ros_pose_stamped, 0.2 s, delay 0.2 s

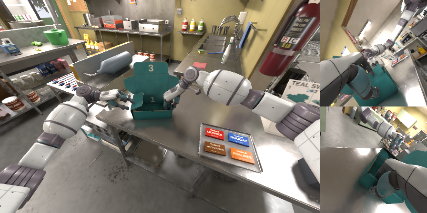R 750 -68 46, 10 -3 -99, -12 99 -4, 0, tips 22 49 153, 25 73 153, 9 56 75. L 734 191 86, 7 -73 -68, 4 68 -73, 27, tips 21 -25 153, 22 -91 154, 8 -54 93. Base. Head 0 42. Camera 200 0 551, 74 0 -67, 0 -100 0
right_pose: {position: {x: 0.7503, y: -0.0684, z: 0.0459}, orientation: {x: -0.063, y: 0.997, z: -0.016, w: 0.051}}
right_gripper: {position: 0.0000}
right_thumb: {thumb_x: 0.0219, thumb_y: 0.0489, thumb_z: 0.1531}
right_index: {index_x: 0.0246, index_y: 0.0733, index_z: 0.1531}
right_middle: {middle_x: 0.0091, middle_y: 0.0561, middle_z: 0.0750}
left_pose: {position: {x: 0.7337, y: 0.1907, z: 0.0862}, orientation: {x: 0.005, y: 0.916, z: -0.399, w: 0.041}}
left_gripper: {position: 0.0273}
left_thumb: {thumb_x: 0.0212, thumb_y: -0.0249, thumb_z: 0.1532}
left_index: {index_x: 0.0218, index_y: -0.0909, index_z: 0.1544}
left_middle: {middle_x: 0.0083, middle_y: -0.0543, middle_z: 0.0928}
base: {forward: 0.0000, left: 0.0000, turn_left: 0.000}
head: {pan: 0.001, tilt: 0.733}

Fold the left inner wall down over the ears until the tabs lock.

right_pose: {position: {x: 0.7501, y: -0.0693, z: 0.0298}, orientation: {x: -0.064, y: 0.997, z: -0.019, w: 0.043}}
right_thumb: {thumb_x: 0.0237, thumb_y: 0.0655, thumb_z: 0.1472}
right_index: {index_x: 0.0263, index_y: 0.0630, index_z: 0.1497}
right_middle: {middle_x: 0.0091, middle_y: 0.0553, middle_z: 0.0791}
left_pose: {position: {x: 0.7332, y: 0.1547, z: 0.0827}, orientation: {x: -0.003, y: 0.966, z: -0.256, w: 0.045}}
left_gripper: {position: 0.0270}
left_thumb: {thumb_x: 0.0216, thumb_y: -0.0247, thumb_z: 0.1539}
left_index: {index_x: 0.0221, index_y: -0.0906, index_z: 0.1545}
left_middle: {middle_x: 0.0079, middle_y: -0.0544, middle_z: 0.0927}
